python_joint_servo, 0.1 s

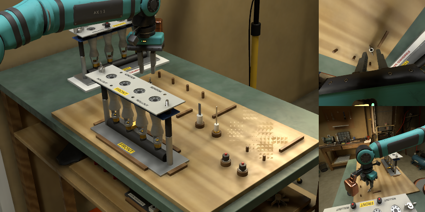R joints -19 19 78 0 82 -34, 812 256 927, 0 -1 -100, -80 60 0, 26. Camera 218 -1101 1608, 37 79 -48, 89 -44 -5
arm.servo_j([-0.330, 0.340, 1.368, -0.005, 1.432, -0.598])
arm.gripper.move(0.026)

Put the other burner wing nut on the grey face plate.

arm.servo_j([-0.332, 0.353, 1.378, -0.005, 1.405, -0.681])
